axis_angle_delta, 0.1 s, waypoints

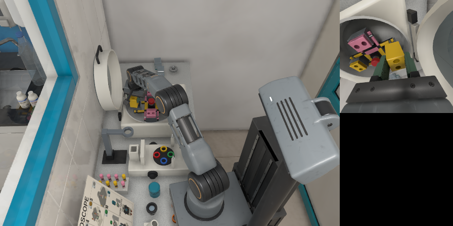R 257 -589 205, 13 -21 -97, 92 -33 19, 38. Base. Camera 291 445 1228, -14 -65 -75, -98 21 0

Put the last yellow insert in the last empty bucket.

position: -1.1 -3.1 -1.9; rotation: -0.02 0.13 0.99 7.8; gripper: 0.1
base: 0.0 0.0 0.0
